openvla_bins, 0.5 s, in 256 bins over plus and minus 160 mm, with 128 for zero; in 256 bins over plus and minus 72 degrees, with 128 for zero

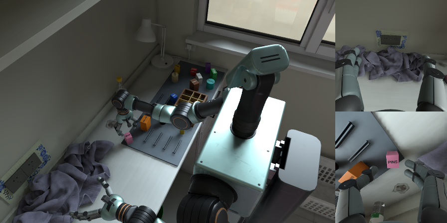R -216 98 1396, 1 67 74, -87 37 -32, 57, tips 0 -38 145, 12 37 146, -12 37 146. L -286 308 933, -88 -18 44, 44 -67 59, 126, tips 0 75 145, 12 -74 147, -12 -74 147. Base. Camera 1210, -1 -67 -74

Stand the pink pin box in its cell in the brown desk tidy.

126 139 137 128 128 128 117 128 128 128 128 128 128 128 128 128 128 128 128 128 128 128 255 128 128 128 128 128 128 128 128 128 128 128 128
